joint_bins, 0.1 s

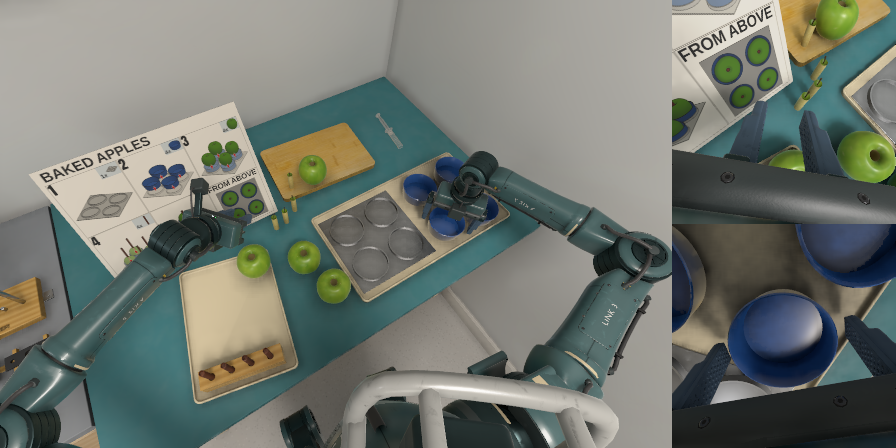R joints 112 69 -114 96 -83 86 71, 451 -402 39, 0 0 -100, -71 -70 0, 110. L joints 108 41 -103 96 -88 44 17, 595 94 148, 54 -47 -70, -66 -75 0, 32. Torso joints 250. Base. Camera 161 54 774, 46 -21 -86, -39 -92 2

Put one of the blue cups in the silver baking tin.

128 128 128 129 128 128 129 199 128 128 128 128 128 128 128 75 128 128 128 128
